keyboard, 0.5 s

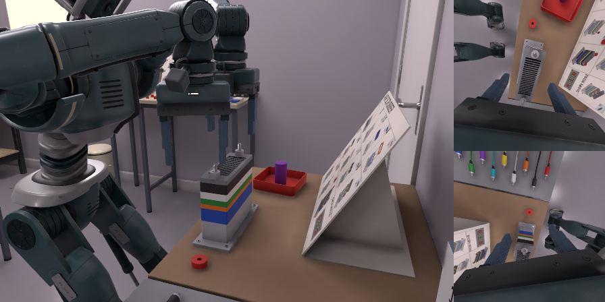R -53 181 552, -1 100 0, -100 -1 -7, 76. L 6 173 725, 0 100 0, 94 0 -35, 80. Base. Camera 393, 0 30 95, 100 1 0

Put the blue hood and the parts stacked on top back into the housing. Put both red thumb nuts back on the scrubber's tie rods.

R> f69 q6 L> d24 f7 w103
